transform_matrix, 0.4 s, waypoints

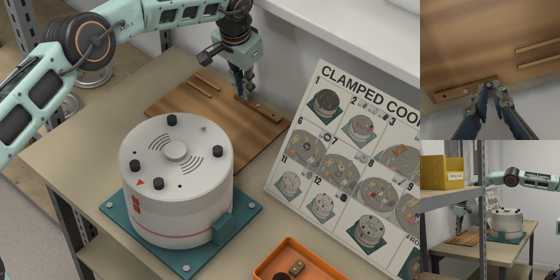R 754 131 762, 17 2 -99, -10 99 0, 12. Base. Camera 43 -602 1754, 42 51 -75, 76 -65 -2
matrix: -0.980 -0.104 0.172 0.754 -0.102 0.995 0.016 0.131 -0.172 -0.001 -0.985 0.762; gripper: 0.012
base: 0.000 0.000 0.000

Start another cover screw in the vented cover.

matrix: -0.979 -0.103 0.174 0.754 -0.102 0.995 0.014 0.130 -0.174 -0.004 -0.985 0.761; gripper: 0.000
